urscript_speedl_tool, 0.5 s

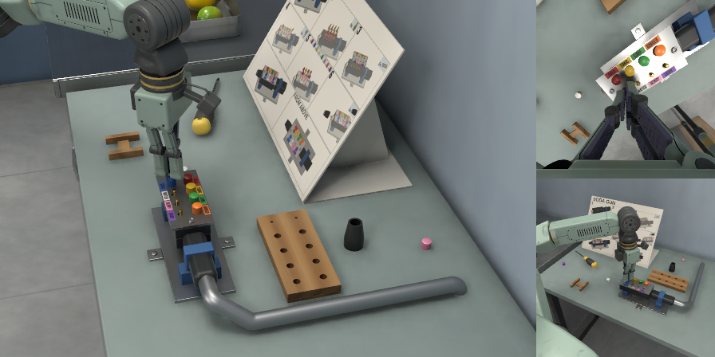R -146 798 1107, 1 100 0, -35 0 -94, 0. Camera 905, 0 60 80, 100 0 0

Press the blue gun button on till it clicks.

speedl(in_tool([0.000, 0.000, 0.037, 0.00, -0.01, 0.00]), a=5)
rq_move(255)
